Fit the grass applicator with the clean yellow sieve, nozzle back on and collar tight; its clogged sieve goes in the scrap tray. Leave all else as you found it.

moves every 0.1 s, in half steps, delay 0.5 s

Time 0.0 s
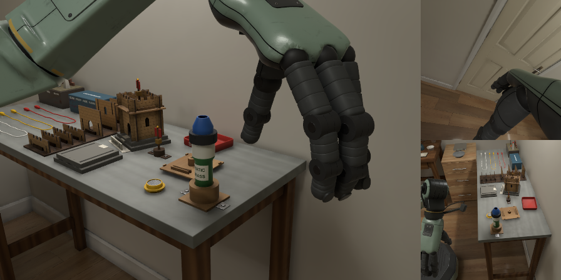C520 R522534336501600500552500415115t519487648i527625649m505626650r484626645e429521347

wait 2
Ri501500500m501500500r500488501
Ri502500500m502500500r500451492
Ri503500500m502500500r502429465
Rm502500500r503439437
Rr503471444
hold
Rr500500491
hold
R500494500
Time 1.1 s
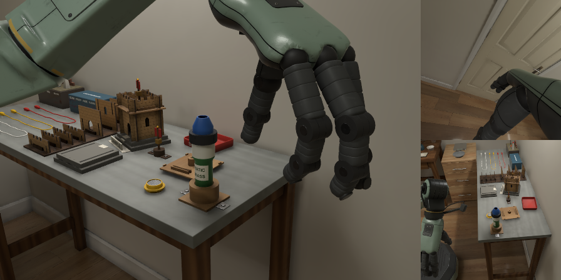C520 R522534336501600500552500415115t519487648i530625649m507626650r484564626e429521347

R500482500e500482500
R500464500e500464500
R500452500e502456501
R498450499e503458500
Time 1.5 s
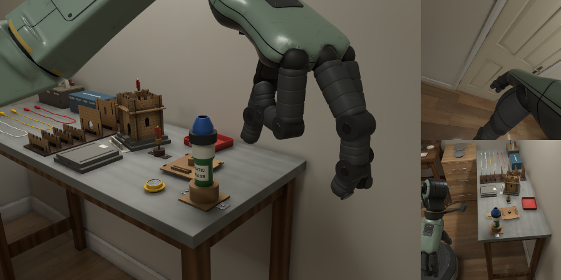C520 R522534336501600500552500415115t519487647i530625649m508626650r486549581e429521347

R500456500e502460501
R500462500e500460500
R500468500e496462499
R500482500e494472498
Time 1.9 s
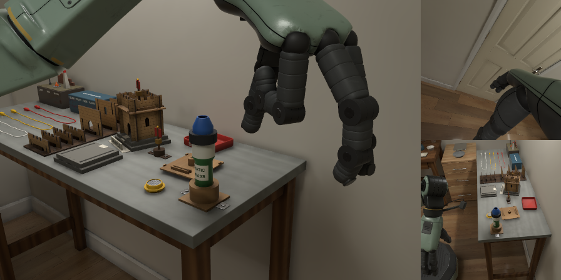C520 R522529336501600500552500415115t519487647i530625649m508626650r487548580e429517347

hold
R499500502
hold
hold
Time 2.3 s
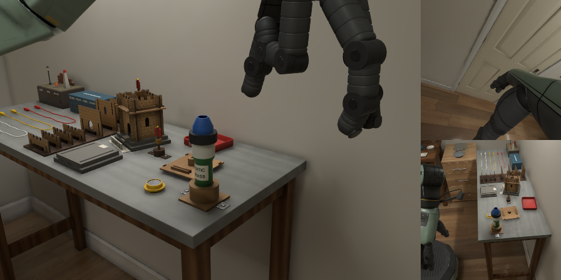C520 R522518336501600500552500415115t519487647i530625649m508626650r487548580e430505347

hold
B505500500
B517500500
B530500500
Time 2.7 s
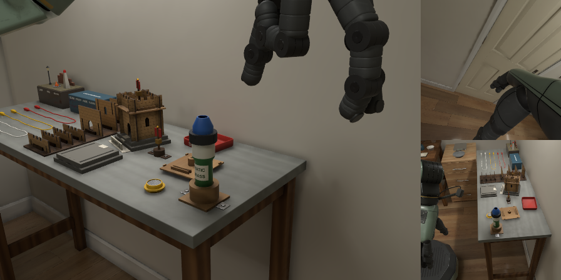C520 R522517336501600500552500415115t519487647i530625649m508626650r487548580e429504347

B537500500
B536500500
B528500500
B514500500
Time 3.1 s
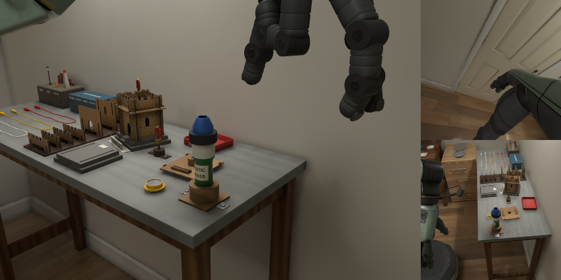C520 R522517337501600500552500415115t519487647i530625649m508626650r487548580e431504349

R491494489
hold
hold
hold
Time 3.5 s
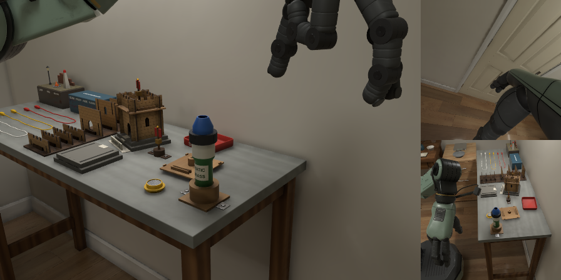C520 R533518350500600499552499415115t519487647i530625649m508626650r487548580e440504361

hold
hold
hold
hold
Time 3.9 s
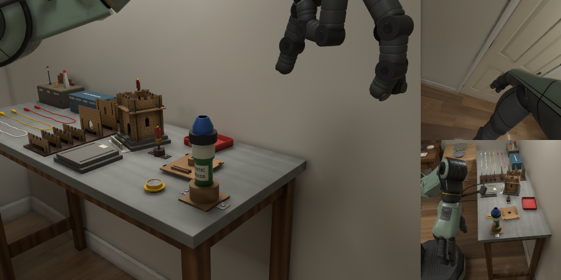C520 R533517350501600500552500415115t519487647i530625649m508626650r487548580e441504362

hold
R492508521500498500500t500501501i500496501m500499500
R483514542501496498500t500505501i500493501m500495500
R470520564501494496500t500508501i500490501m500492500
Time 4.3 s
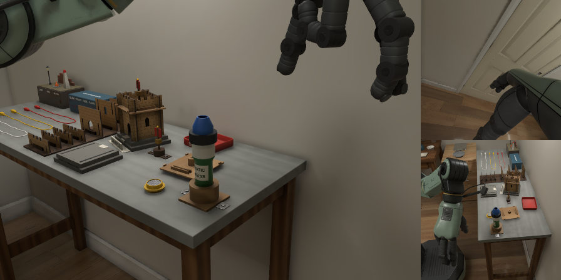C520 R534517351501600500552499415115t519487647i530625649m508626650r487548580e441504362

R460524582502492494500t500510501i500490500m500490500
R454528590505488493500t500510501i500490500m500489500
R456530591506486492500t500507500i500492499m500489500
R456532591506486492500t500505499i500497500m500495500
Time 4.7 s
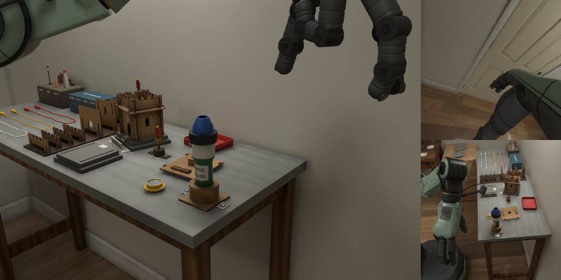C520 R532518353501600500553500415115t519487648i530623650m508625650r487548580e438505363

R456532591507484490500t500503498i500498500m500495500
R456530591507484490500t500502499
R456530591507484490500t500504500
R457530592507482490500t500506501i500497500m500497500r500500499
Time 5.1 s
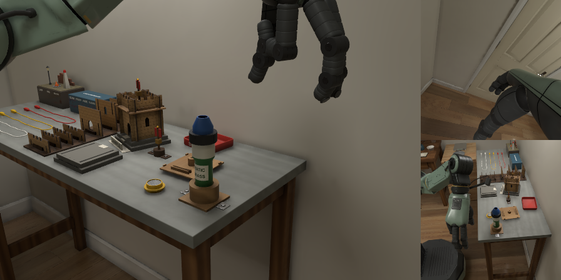C520 R525523369505600502558499419096t520497650i530611650m508615650r487548580e430509366

R457532592506484492500t500502500i501499500m500499500
R456532591506484492500t500504500i500499500m500498500
R456530591506486492500t500499500i500501500m500501500
R457530589507488493500
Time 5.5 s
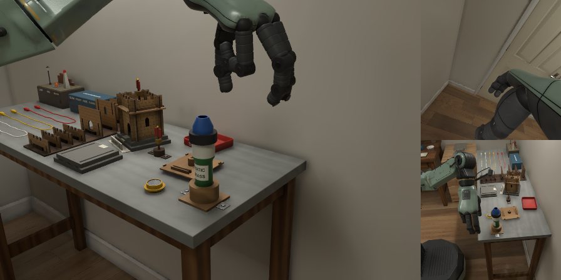C520 R514530392513599507568496427084t520504649i530607650m508607650r487548580e415514368

R462528586506488495500
R470522567504492498500
R481514545503496500500
R489508522
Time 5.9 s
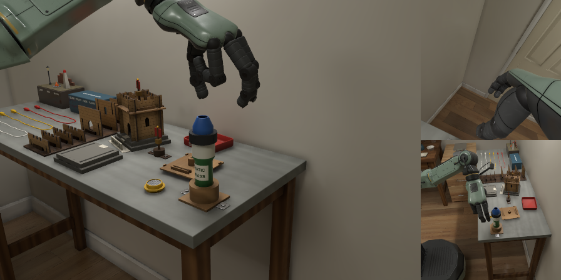C520 R506537410518598512575494434078t520508649i531605650m508605650r487548579e408515369

hold
R501500498500498500500
hold
R500500500
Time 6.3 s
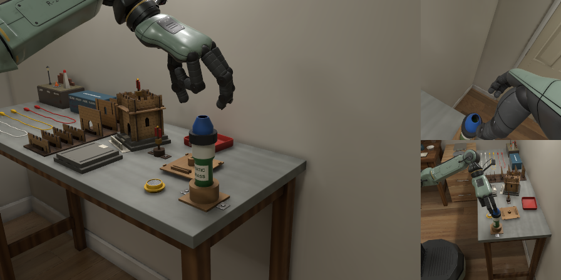C520 R497542428522596516580492440080t520507649i530606650m508606650r487548579e405515371

Ri500499500m500498500
R500504503498504503500t500503500i500496500m500496500
R504510505494506508500
R507518507490510518500
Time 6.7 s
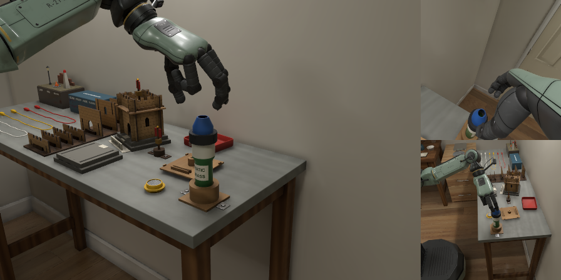C520 R496543431522596517580492441080t520507649i530606650m508606650r487548579e405515371

R509526509487512522500m500499500
R510532510485512521500t500508500i500496500m500495500r500500498
R510538510486512520500t500501500i501500500m501500500r500500501
R505546506490510515500t500503500i500498500m500498500r500500501
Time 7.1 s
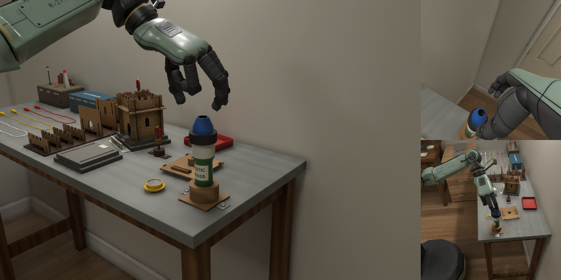C520 R496544431520597515579493440076t520508649i530603650m508603650r487548579e405515372

R503552502493506510500t500497500i500502500m500502500
R502544501
R500532500m500502500
R498518499
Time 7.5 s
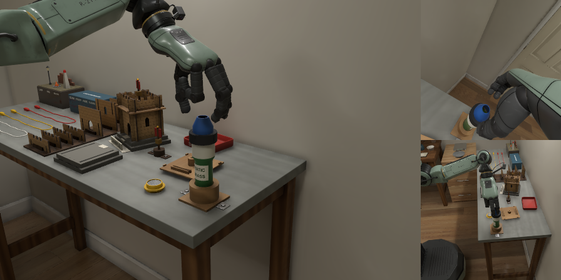C520 R498552433504600503574499433067t520513649i531600650m508599650r487548578e415510384

hold
hold
Ri500499500m500498500
Rt500503500i500496500m500495500
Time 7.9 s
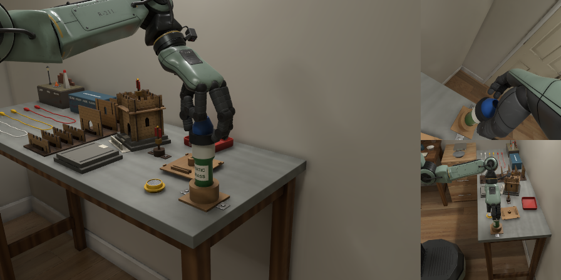C520 R498561433500600500572500431071t520511649i531601650m508601650r487548580e418508386

hold
Ri500495500m500495500
Rt500503500i500495500m500495500
Rt500503500i500495500m500495500
Ri500495500m500495500
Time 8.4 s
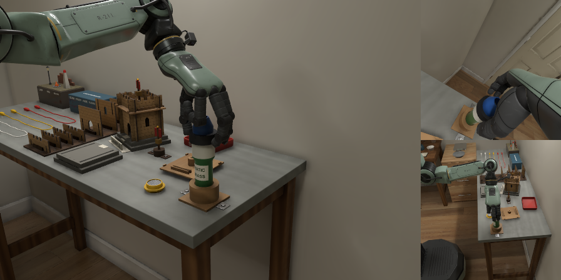C520 R498562433500600500572500431070t520511649i531600650m508600650r487548580e417508386

Rt500504500i500495500m500495500
Rt500504500i500495500m500495500
Rt500504500i500494500m500495500
Rt500500499i500494500m501500500
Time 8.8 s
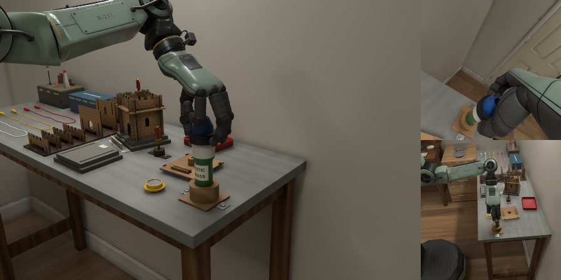C520 R498562433500600500572500431061t520514649i531595650m508594650r487548580e417508386

Rt500506499i500497499m500498499
Rt501519497i499493498m500493497r500500497
Rt502530494i499489497m499487496r500500496
R499500502t502532493i498486497m499485496
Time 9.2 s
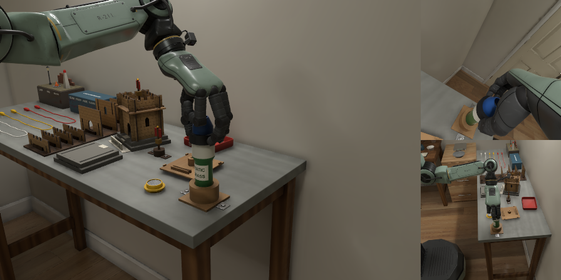C520 R498562433500600500572500431052t520517649i531589650m508589650r487548580e417508386

R498508499t502532493i498484497m499484496r500500496
R498516499500498500500
R497518498500482500500r500500497
R497518498499464502500r500501497
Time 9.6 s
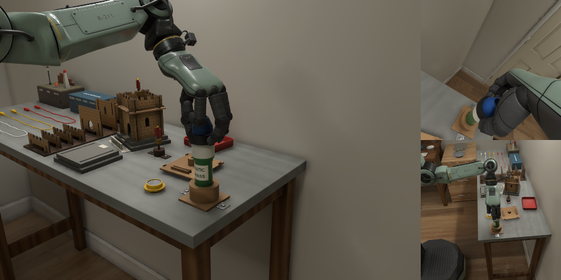C520 R498562433500600500572500431049t520519649i531587650m508588649r487549578e417508386

R498518499499456502500
R497518498499454502500r500501497
R497518498499444502500
R497518498499434502500r500501497
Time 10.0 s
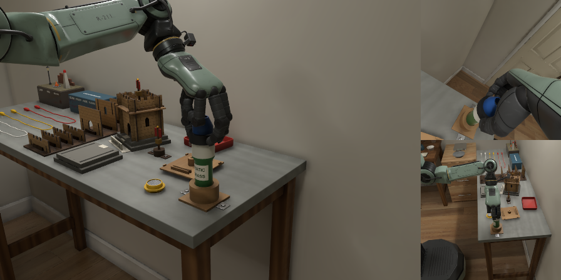C520 R498563433501600500576499435048t520520648i530587650m507587649r487549574e416509384

R497518498499430502500
R498518496500434500500
R498516496502438501500r500501499
R497516498499440502500
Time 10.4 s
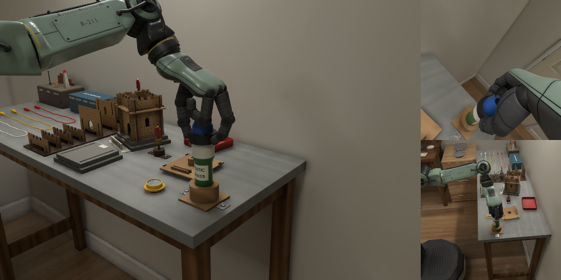C520 R498563434501600500594499466048t520520648i530587650m507587649r486550570e411513376

R498516496499442502500
R498514496499442502500
R498514496500442500500
R498514496500444500500
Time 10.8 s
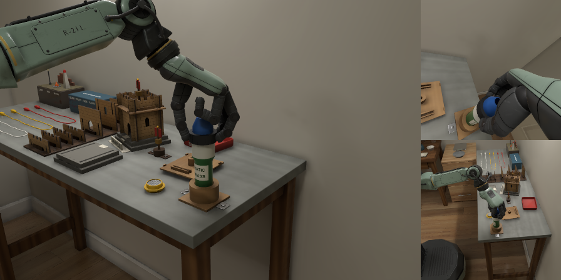C520 R498563434501600500599499516048t520520648i530587650m507587649r486551568e405516367

R498512496500442503500
R500512497499440502500
R500510497499440502500
R498510496499438502500
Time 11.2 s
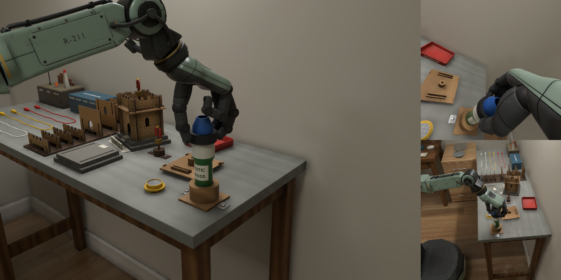C520 R498563434501600500585500552048t520520649i530587650m507587649r486551568e405516364

R500510497499434502500
R500510497499430502500
R500510497499428502500
R501510496498424503500
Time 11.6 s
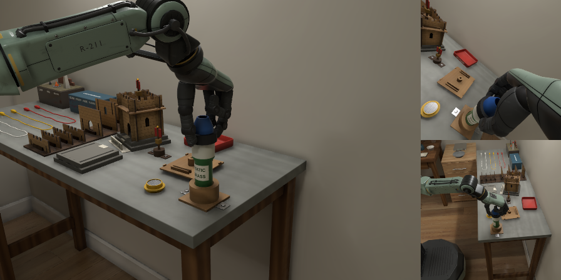C520 R498562434501600500550499587048t520520649i530587650m507587650r486551568e411515364

R502510497498420503500
R502510497499416502500
R500510497499416502500
R501510498497416500500
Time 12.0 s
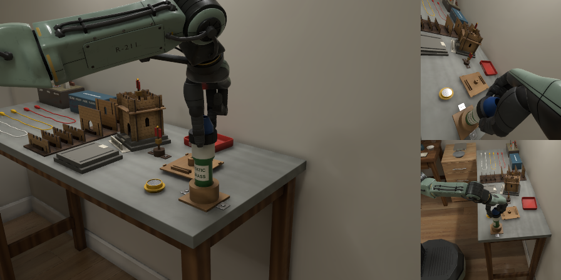C520 R498562434501600500500500600048t520520649i530587650m507587650r486551568e424511368

R501510498497418500500
R501510498497422500500
R501510498497430500500
R501510498497446500500
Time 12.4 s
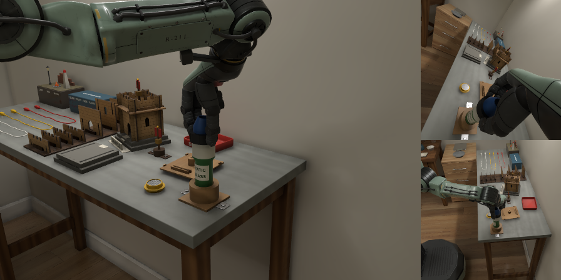C520 R498562434501600501442499581048t520520649i530587650m507587650r486551568e441501376

R501510498497464500500
R501510498497482500500
R501510498498494499500
hold
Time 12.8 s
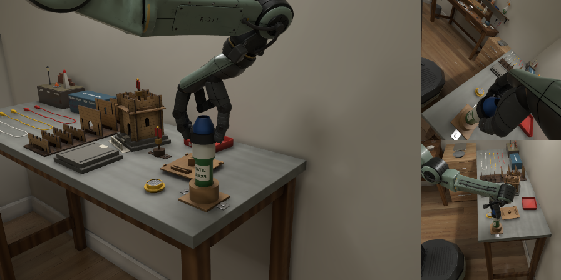C520 R498562433500600501407500536048t520520649i530587650m507587650r486551568e454487387

hold
hold
R503504500t500519497i499490498m500491497
R503498500t500503500i500498500m500498500
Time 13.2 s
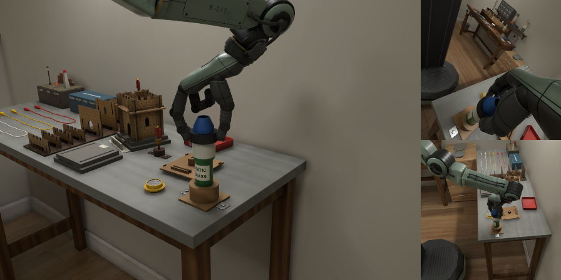C520 R498562433499600500402499520048t520520649i530587650m507587650r486551568e458481391

R502498501t500499500i500501500m500501500
hold
Ri500501500m500501500
Rt500500499i500501500m500501500
Rt500497500i500504500m500504500
